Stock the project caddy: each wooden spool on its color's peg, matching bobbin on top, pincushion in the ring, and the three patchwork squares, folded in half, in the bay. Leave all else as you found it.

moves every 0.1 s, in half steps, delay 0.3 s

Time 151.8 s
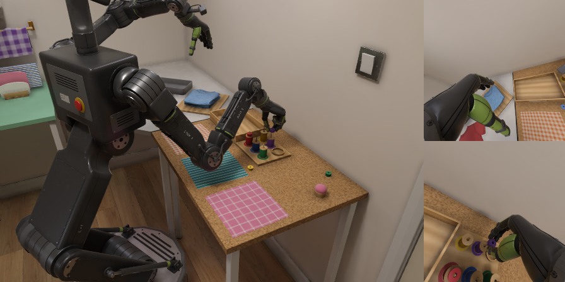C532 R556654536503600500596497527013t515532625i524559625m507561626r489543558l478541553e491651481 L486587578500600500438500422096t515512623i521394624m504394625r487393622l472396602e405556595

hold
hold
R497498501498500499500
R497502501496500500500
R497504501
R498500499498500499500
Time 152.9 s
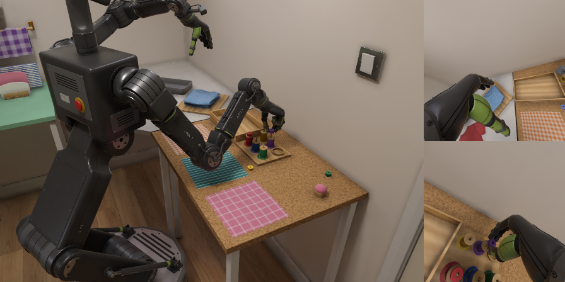C532 R556655536503600499596498527013t515532625i524559625m507561626r489543558l478541553e491651481 L486587578500600500438500422096t515512623i521394624m504394625r487393622l472396602e405556595

R497504501
R497504501i500498499m499493497l501500499
R498506499
R498506499
R498504499
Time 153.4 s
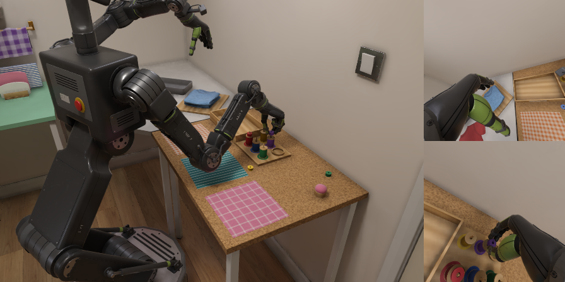C532 R556657536503600499596498527013t515532625i524559625m507561626r489543558l478541553e490652481 L486587578500600500438500422096t515512623i521394624m504394625r487393622l472396602e405556595

R498504499
R496504498
R496506498
R498506499
hold
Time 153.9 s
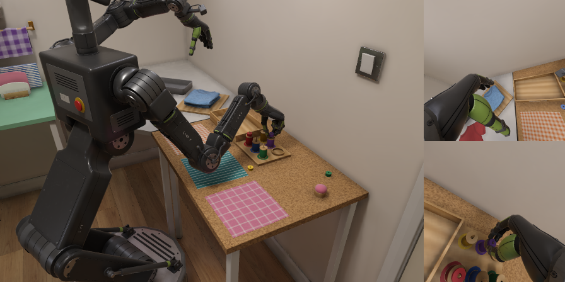C532 R556660536503600499596498527013t515532625i524559625m506561626r489543558l479541552e490652480 L486587578500600500438500422096t515512623i521394624m504394625r487393622l472396602e405556595

hold
Rt499506498m500495498
R497500501t500502500i500499500m500498500
Rt500499500i500501500m500501500
Rt500497500i500504500m500503500
Rt500495500i500506500m500505500
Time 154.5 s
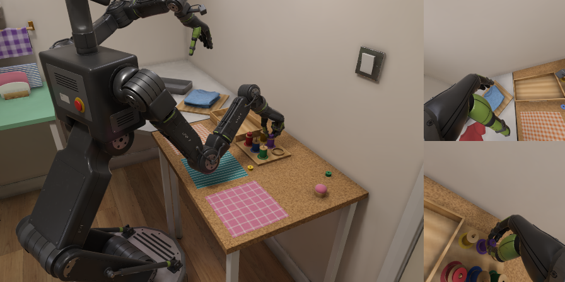C532 R556661536503600499596498527013t515531625i524559625m506561626r489543558l479541552e489653480 L486587578500600500438500422096t515512623i521394624m504394625r487393622l472396602e405556595

Rt500489499i500512500m500512499r500498503l500499503
Rt500492499m500513499r500499504
Rt500496499r500500504
Rm500501500r500500504l500500502
Rr500500502
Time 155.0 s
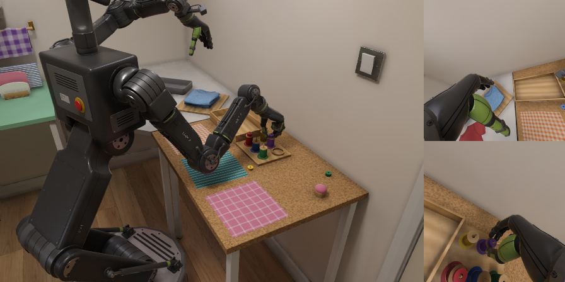C532 R556661536503600499596498527030t515523625i524568625m506569625r490541559l478540554e489653480 L486587578500600500438500422096t515512623i521394624m504394625r487393622l472396602e405556595

Rr500500502l500500502
Rm500498500r500500502
Rl501500502
R498496499
Rr500499501
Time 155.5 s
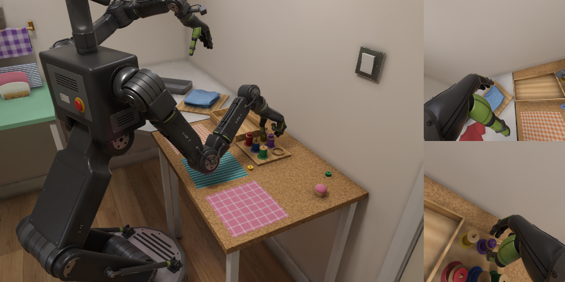C532 R556661536503600499596498527035t515521624i524572625m506572625r490541565l478540558e489653480 L486587578500600500438500422096t515512623i521394624m504394625r487393622l472396602e405556595

Rl500500501
hold
R498488499
R496478498l501499501
R496468498
R497466501
R497468501
R497474501
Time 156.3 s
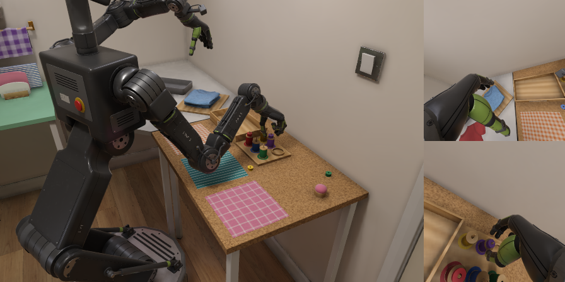C532 R556658536503600499596498527035t515521624i524572625m506572625r490540566l479539559e490652480 L486587578500600500438500422096t515512623i521394624m504394625r487393622l472396602e405556595

hold
R498492499
hold
hold
R505498489500504500500
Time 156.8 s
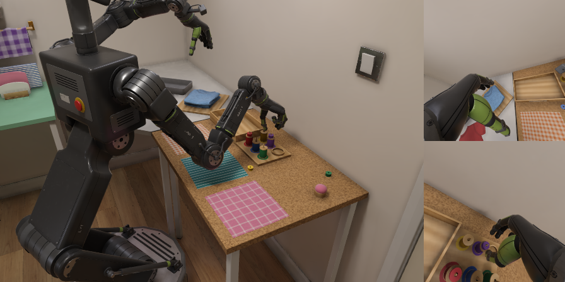C532 R556653536503600499596498527035t515521624i524572625m506572625r490540566l479539560e492650482 L486587578500600500438500422096t515512623i521394624m504394625r487393622l472396602e405556595

R516498479500508500500
R528500467500510500500
R537500457503514499500
R544498445503518499500
R549498439500520500500
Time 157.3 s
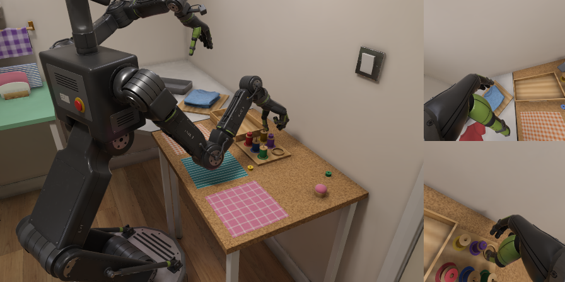C532 R559652533503600499597498524035t515521624i524572625m506572625r490540566l479539560e494650481 L486587578500600500438500422096t515512623i521394624m504394625r487393622l472396602e405556595

R554498437500520500500
R555498435501522498500
R555502435501522498500
R555508439501520498500
R558514443501516498500
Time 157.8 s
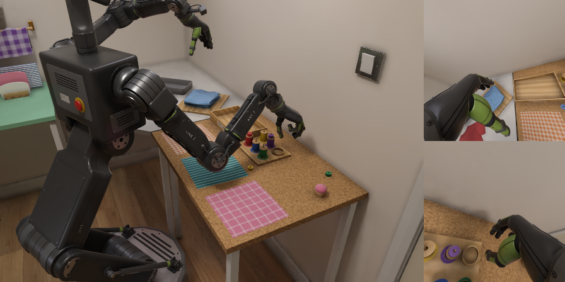C532 R573653517502600500600498506035t515521624i524572625m506572625r490540566l479539560e498647476 L486587578500600500438500422096t515512623i521394624m504394625r487393622l472396602e405556595

R559518445500514500500
R558522447500514500500
R558522449499514497500
R551520455499512497500
R542516460499510497500
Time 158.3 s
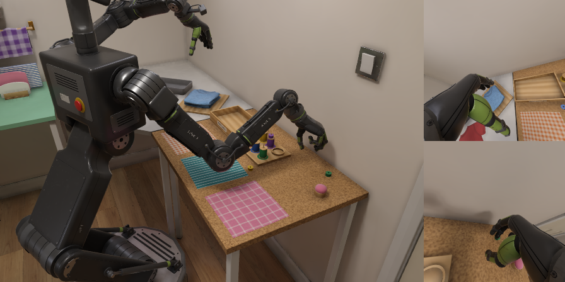C532 R590657501502600500599498490035t515521624i524572625m506572625r490540566l479539560e504643472 L486587578500600500438500422096t515512623i521394624m504394625r487393622l472396602e405556596

R531512470501508498500
R522508479501506498500
R511504490
R502498496498502499500
hold
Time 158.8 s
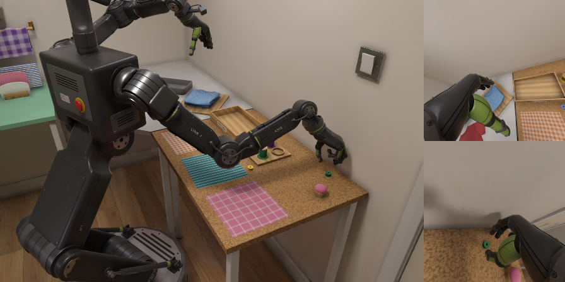C532 R602663491502600500598498480035t515521624i524572625m506572625r490540566l479539560e508638470 L486587578500600500438500422096t515512623i521394624m504394625r487393622l472396602e405556596

hold
hold
R496498500
R496502500
R496506500500498500500
R496508498
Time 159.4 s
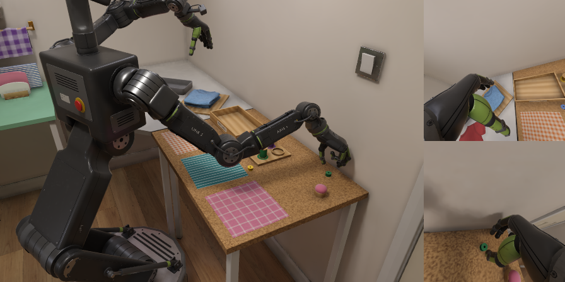C532 R603663490503600499598497479035t515521624i524572625m506572625r490540566l479539560e508638470 L486587578500600500438500422096t515512623i521394624m504394625r487393622l472396602e405556596

R498508499
R497508501
R497508501
R496508498
R496508498
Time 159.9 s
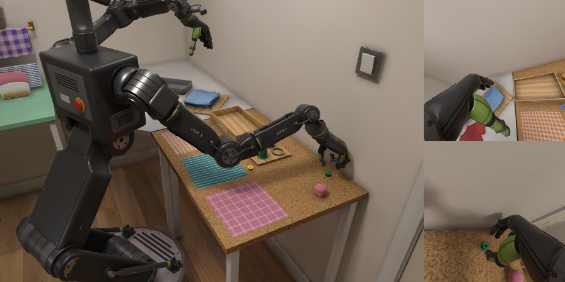C532 R603666490502600499598497480035t515521624i524572625m506572625r490540566l479539560e508639470 L486587578500600500438500422096t515512623i521394624m504394625r487393622l472396602e405556596

R497508501
R497508501
R496508498
R496508498
R498508499
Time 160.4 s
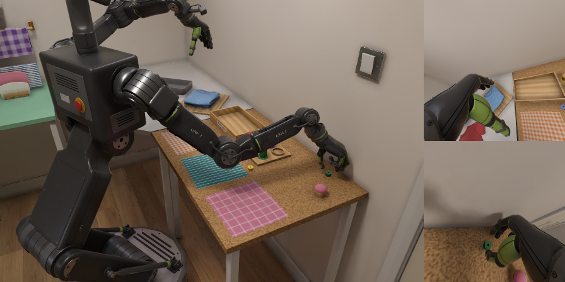C532 R603669490502600499598498480035t515521624i524572625m506572625r490540566l479539560e507640470 L486587578500600500438500422096t515512623i521394624m504394625r487393622l472396602e405556596

R498508499
R497506501
R497504501
R498504499
R496502498
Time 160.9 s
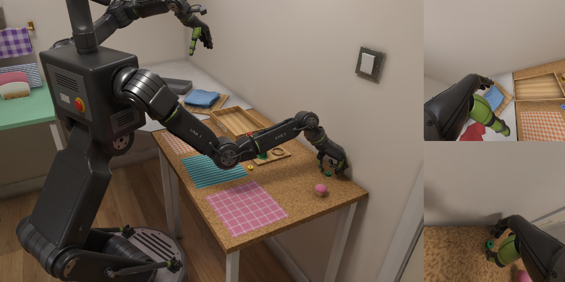C532 R603672490502600499598497480035t515521624i524572625m506572625r490540566l479539560e506640470 L486587578500600500438500422096t515512623i521394624m504394625r487393622l472396602e405556596

R496500498
R498498499
R497500501
hold
hold
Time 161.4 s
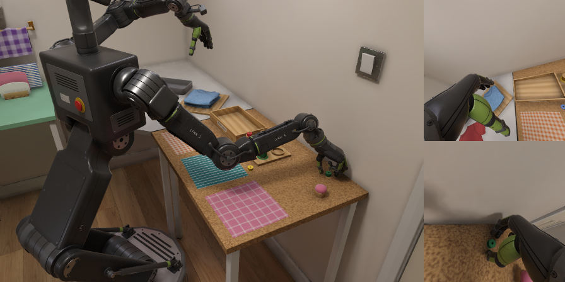C532 R603674490502600499598497480035t515521624i524572625m506572625r490540566l479539560e506641470 L486587578500600500438500422096t515512623i521394624m504394625r487393622l472396602e405556596

hold
Rt500504500i499495500m500496500
hold
Rm500496500
Rt500503500i500495500m501496500
Rt500503500m501496500
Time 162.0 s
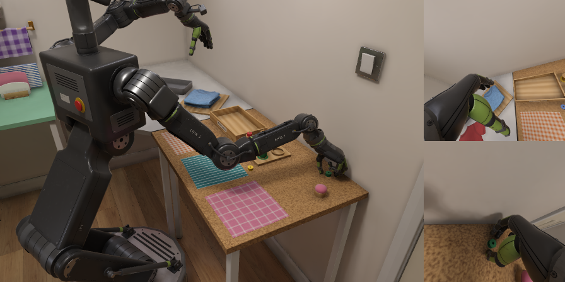C532 R603674490502600499598497480029t515524624i524568625m506569625r490540566l479539560e506641470 L486587578500600500438500422096t515512623i521394624m504394625r487393622l472396602e405556596

Ri500495500m500496500
Rt500503500i500495500m500496500
Rt500503500i500495500m500496500
Rt500503500i500495500m500496500
Rt500504500i500495500m500496500
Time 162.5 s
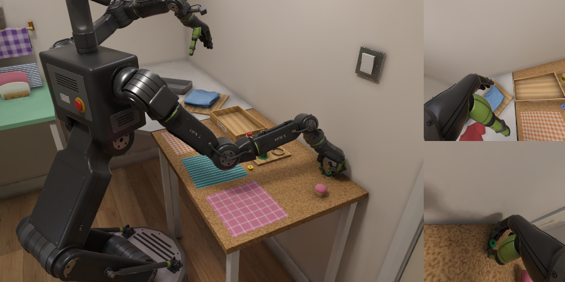C532 R603674490502600499598497480020t515528624i523562625m506563625r490540566l479539560e506641470 L486587578500600500438500422096t515512623i521394624m504394625r487393622l472396602e405556596

Rt500499500i500495500m500501500
R498498499t500503499i500499499m500499499
Rt500507498i499498498m500497498r500500498l500501498
Rt500507499i499500499m500498499r500500497l501500497
Rt500505499
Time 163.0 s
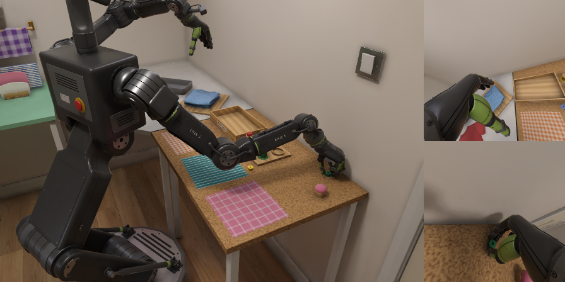C532 R603674490503600499598497480016t515528624i524557626m507561625r490540566l479539560e506641470 L486587578500600500438500422096t515512623i521394624m504394625r487393622l472396602e405556596

Ri500498500r500500497l500500498
Rm499497499r500500497l500501498
Ri500497499
Rt501505499r500501498l500501498
hold
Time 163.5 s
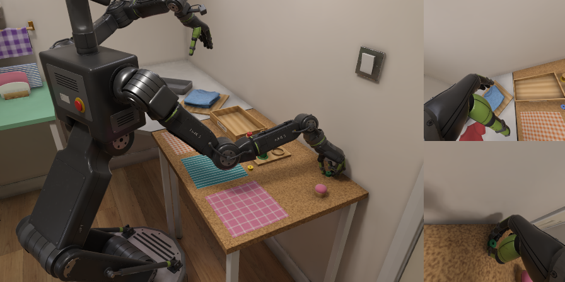C532 R603674490502600499598497480015t515530624i524558626m506561625r490540562l479539556e506641470 L486587578500600500438500422096t515512623i521394624m504394625r487393622l472396602e405556596

Rt501506499r500501498
hold
Rr500501499
hold
hold
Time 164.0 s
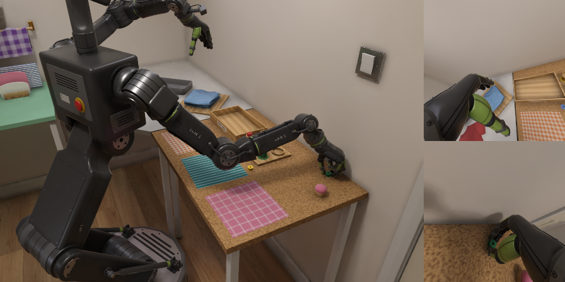C532 R603674490502600499598498480014t515530624i524557625m506560625r490542559l478540554e506641470 L486587578500600500438500422096t515512623i521394624m504394625r487393622l472396602e405556596

hold
R496482498
R492464499
R485448500501500498500e502496490
R476444505501496498500t499504499
R456446515500490500500
R435454528500484500500t499505498
R423462536500480500500t500505499
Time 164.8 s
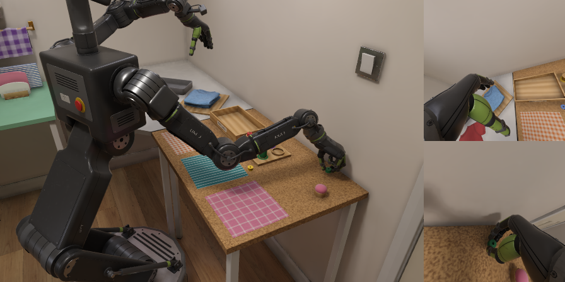C532 R601666490503600499598497480014t516530624i524557625m506560625r490542559l478540554e506640468 L486587578500600500438500422096t515512623i521394624m504394625r487393622l472396602e405556596

R418466538501480503500t500506499
R417468540501478503500i499497499l500500499
R417470540499476502500t500507498m501496499r500500499
R414478541499476502500l500501499
R413486542501476503500
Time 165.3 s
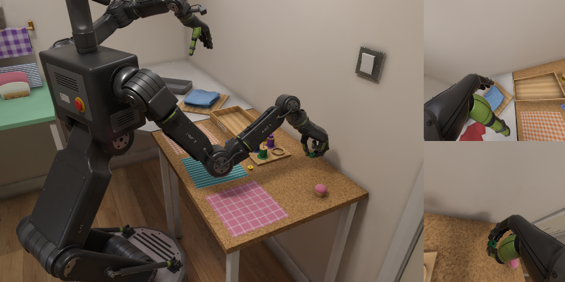C532 R583656498504600500600496496014t515530624i524557625m506560625r490542559l478540554e498647466 L486587578500600500438500422096t515512623i521394624m504394625r487393622l472396602e405556596

R414492545501474503500r500501499l501501499
R414498545500474500500
R423500540500478500500
R432502535499482502500
R448506527499488502500
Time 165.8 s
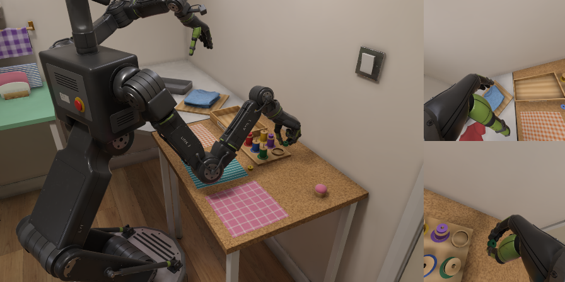C532 R560652509504600501598496519013t515530624i524557625m507560625r490542558l478541552e489653466 L486587578500600500438500422096t515512623i521394624m504394625r487393622l472396602e405556596

R463508519502494501500t500504499i500498500m499497499
R482504507502498501500r500499501l500499501
hold
Rt500505499
R497496501
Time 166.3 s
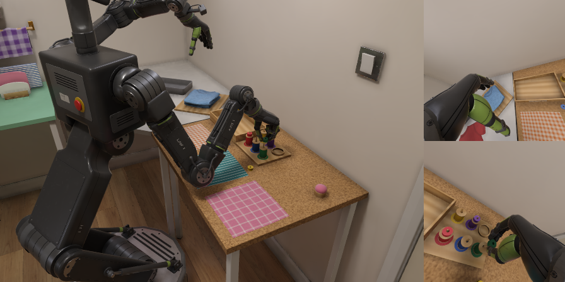C532 R546654517503600501595496530014t515530624i524557625m506560625r490543558l479542552e484657466 L486587578500600500438500422096t515512623i521394624m504394625r487393622l472396602e405556596

hold
hold
hold
R498500499
R497502501501500498500
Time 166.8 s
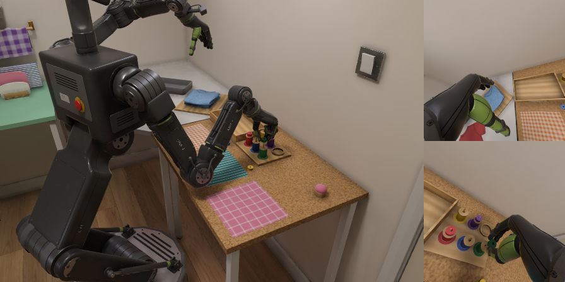C532 R546654517503600501595497530014t515530624i524557626m506560625r490542559l478541553e484656466 L486587578500600500438500422096t515512623i521394624m504394625r487393622l472396602e405556595

hold
hold
R498500499501500498500
R498504499
R496506498
R496506500
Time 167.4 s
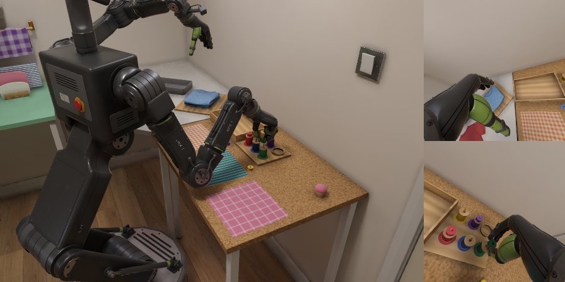C532 R546654517504600502595496530014t515530624i524557626m506560625r490542559l478541553e483657466 L486587578500600500438500422096t515512623i521394624m504394625r487393622l472396602e405556596

R497504501
R498504499
R498504499
R498504499
R497506501
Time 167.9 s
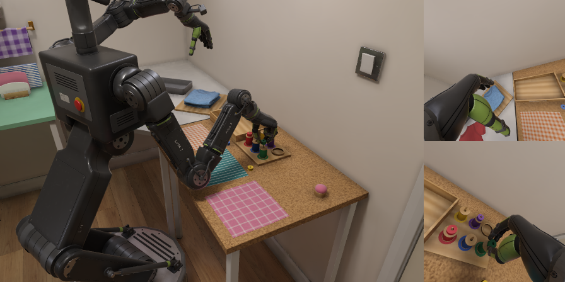C532 R546657517504600502595496530014t515530624i524557626m506560625r490542559l478541553e481658465 L486587578500600500438500422096t515512623i521394624m504394625r487393622l472396602e405556596

R497506501
R496506500
R496504500
R497504501
R498506499e501500492
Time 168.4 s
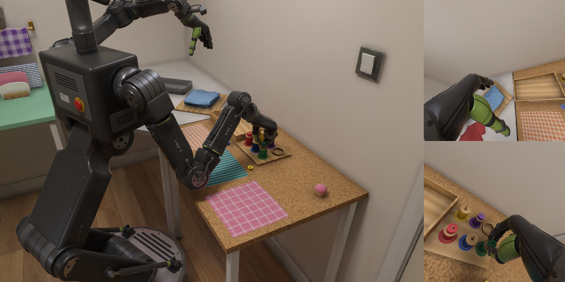C532 R546659517504600502595496530014t515530624i524557626m506560625r490542559l478541553e480658464 L486587578500600500438500422096t515512623i521394624m504394625r487393622l472396602e405556596

hold
Rt501505499i499498499m500496498
hold
hold
R497498501t500503500i500499500m500498500
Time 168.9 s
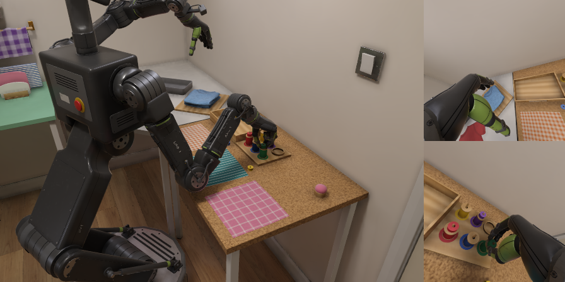C532 R546660517504600502595496530013t515530624i524557625m506560625r490542559l478541553e480658463 L486587578500600500438500422096t515512623i521394624m504394625r487393622l472396602e405556595

Rt499500500i501500500m500500501
Rt500498500i500502500m500503500
Rt500496500i500505500m500505500
Rt500490499i500514500m500511499r500500502l500500502
Rt500493500m500509500r500500503l500500503
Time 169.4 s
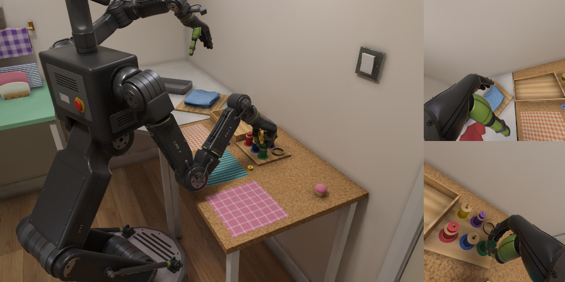C532 R546660517504600502595495530015t515529625i524557625m506561626r490542559l478541553e480658463 L486587578500600500438500422096t515512623i521394624m504394625r487393622l472396602e405556595

Rt500497500i500509500r500500504l500500503
Rl500500503
hold
Rr500500502
Rl500500501
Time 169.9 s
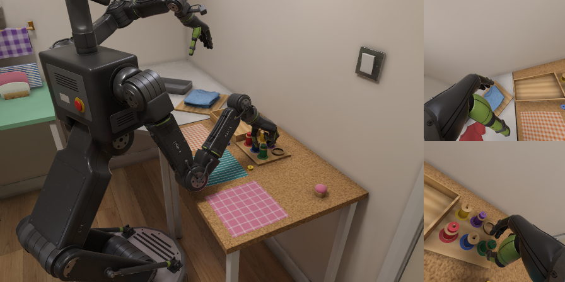C532 R546660517504600502595496530034t515522624i524571625m506572625r490542563l478540557e480658463 L486587578500600500438500422096t515512623i521394624m504394625r487393622l472396602e405556595

hold
Rr500499501
Rl501499501
R498492499r500499501
R498484499r500499501
R498474499
R498468499
R496468498
R496472500
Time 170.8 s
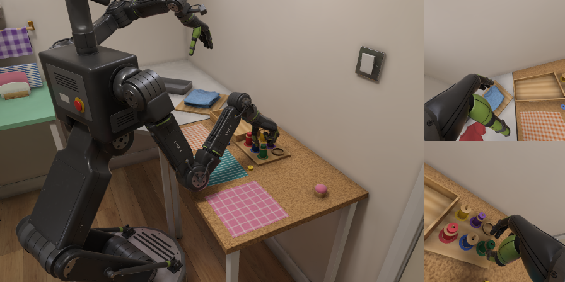C532 R546658517504600502595495530034t515522624i524571625m506572625r490540566l479539559e481658464 L486587578500600500438500422096t515512623i521394624m504394625r487393622l472396602e405556595

R497480501
hold
hold
hold
R494498495500494500500
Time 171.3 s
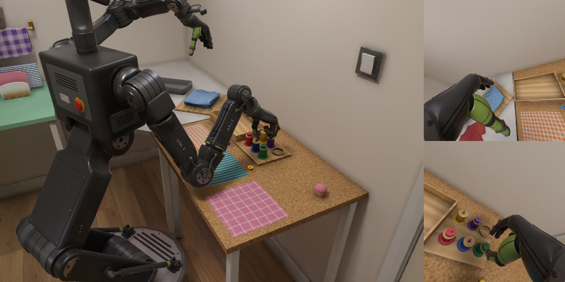C532 R546652517504600502595495530034t515522624i524571625m506572625r490540566l479539559e485656466 L486587578500600500438500422096t515512623i521394624m504394625r487393622l472396602e405556595

R491498490498488499500
R489498486498482499500
R486498483500476500500
R482498477499470502500
R481498474499468502500
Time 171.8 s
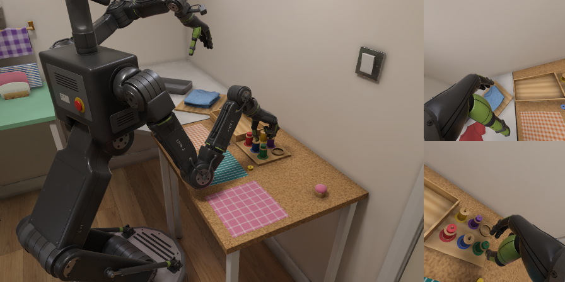C532 R545652515504600501592496538034t515522624i524571625m506572625r490540566l479539559e484656463 L486587578500600500438500422096t515512623i521394624m504394625r487393622l472396602e405556595

R481500474499468502500
R480500476500466500500
R481500474500466500500
R481502474499466502500
R480508476499466502500
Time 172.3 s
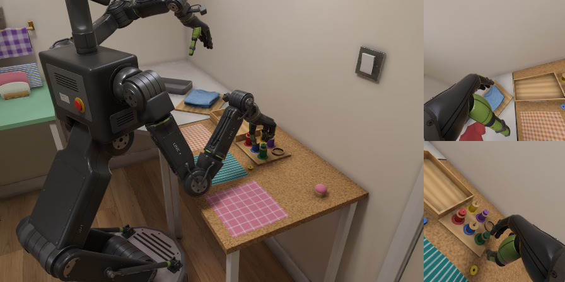C532 R540653509503600502577497564034t515522624i524571625m506572625r490540566l479539559e482656452 L486587578500600500438500422096t515512623i521394624m504394625r487393622l472396602e405556595

R479516478499468502500
R480522480502468501500
R481528483502468501500
R482528486500470500500
R483524488500474500500
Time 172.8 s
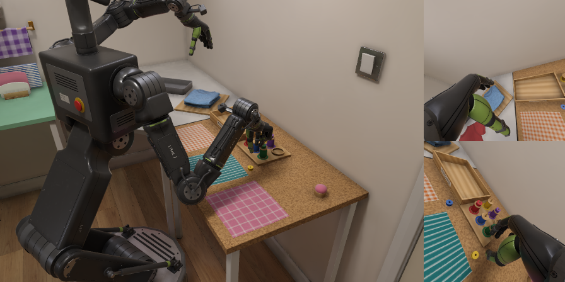C532 R535657503502600502553497585034t515522624i524571625m506572625r490540566l479539559e478655443 L486587578500600500438500422096t515512623i521394624m504394625r487393622l472396602e405556596

R487518490500480500500
R490512493500486500500
R493504497500492500500
hold
hold
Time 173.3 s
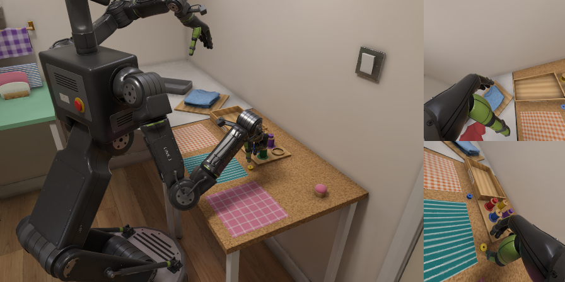C532 R532663500501600502533497594034t515522624i524571625m506572625r490540566l479539559e475654438 L486587578500600500438500422096t515512623i521394624m504394625r487393622l472396602e405556596

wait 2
R498500499
R499504497
R499506497499502502500
R498508499
R496510500500500500500
R496510500
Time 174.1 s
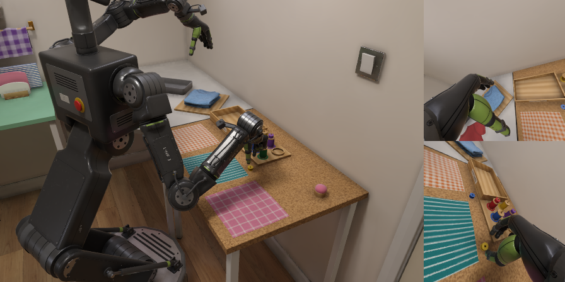C532 R532664499501600502533498595034t515522624i524571625m506572625r490540566l479539559e474654437 L486587578500600500438500422096t515512623i521394624m504394625r487393622l472396602e405556596

R498508499
R498508499
R498508499
R497508501
R497510501
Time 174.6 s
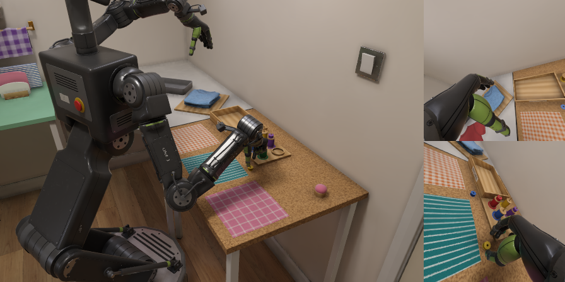C532 R532667499500600502533498594034t515522624i524571625m506572625r490540566l479539559e473655437 L486587578500600500438500422096t515512623i521394624m504394625r487393622l472396602e405556596

R496510498
R496508498
R498508499
R497508501
R497508501
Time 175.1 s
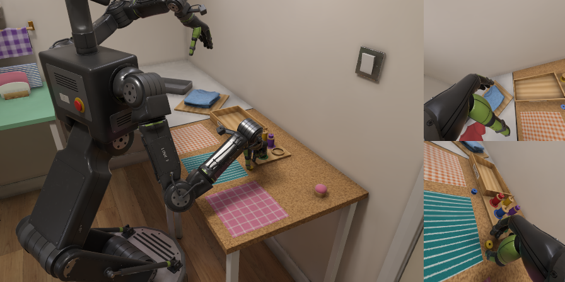C532 R532670499500600502533498594034t515522624i524571625m506572625r490540566l479539559e471655437 L486587578500600500438500422096t515512623i521394624m504394625r487393622l472396602e405556596

R498506499
R498504499
R498502499
R498502499
hold
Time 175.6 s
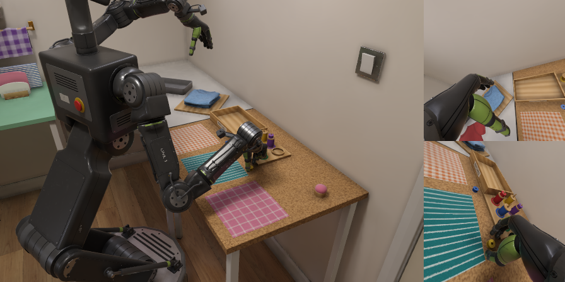C532 R532673499500600502533498594034t515522624i524571625m506572625r490540566l479539559e470656437 L486587578500600500438500422096t515512623i521394624m504394625r487393622l472396602e405556596

R496500500
R496500500
R498500499
hold
hold
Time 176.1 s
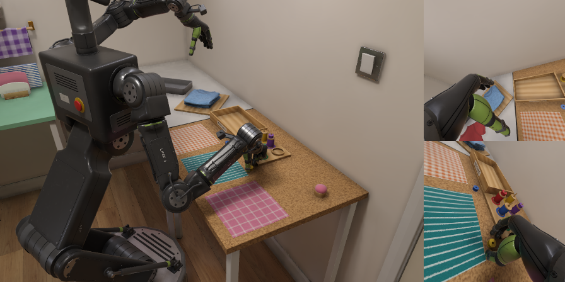C532 R532674499500600502533498594034t515522624i524571625m506572625r490540566l479539559e469656437 L486587578500600500438500422096t515512623i521394624m504394625r487393622l472396602e405556596

hold
Rt500505500i500495500m500495500
hold
Rt500505500i500495500m500495500
Rt500504500i500495500m500495500
Rt500504500i500495500m500495500
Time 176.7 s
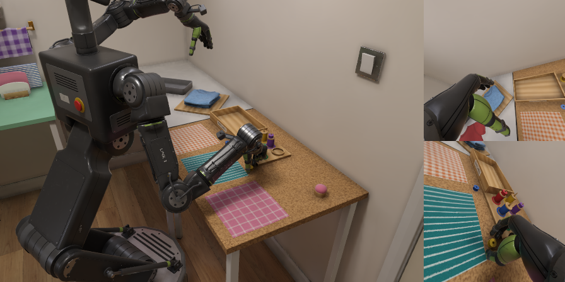C532 R532674499500600502533498594027t515526624i524568625m506568625r490540566l479539559e469656437 L486587578500600500438500422096t515512623i521394624m504394625r487393622l472396602e405556596

Rt500504500i500495500m500495500
Rt500504500i500495500m500495500
Rt500502500i500495500m500498500
Rt500499500i500494500m500500499
Rt500502500i500498500m500499500
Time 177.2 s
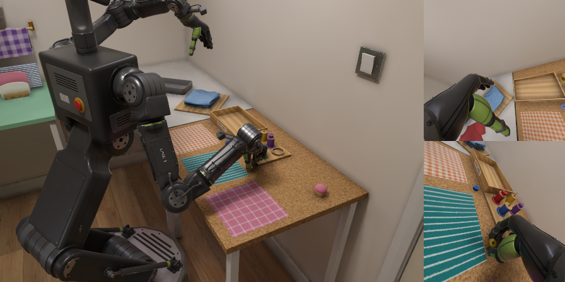C532 R532674499500600502533498594016t515531625i524561626m506562626r490540566l479539559e469656437 L486587578500600500438500422096t515512623i521394624m504394625r487393622l472396602e405556596

Rt500507498i499498499m500496499r500500499
Rt500509498r500500497l500500498
hold
Ri499497499m500496499r500500497l500500497
Rr500501498
